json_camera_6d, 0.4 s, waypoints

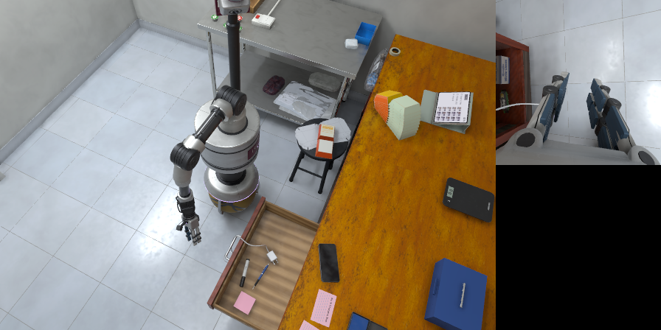R -293 399 1838, 6 85 53, -70 -34 63, 40. Camera 2299, 0 -52 -85
{"arm": {"position": [-0.293, 0.399, 1.838], "rotation": [-0.716, 0.407, -0.568, -0.696, -0.345, 0.630], "gripper": 0.040}}

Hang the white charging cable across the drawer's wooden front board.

{"done": true}
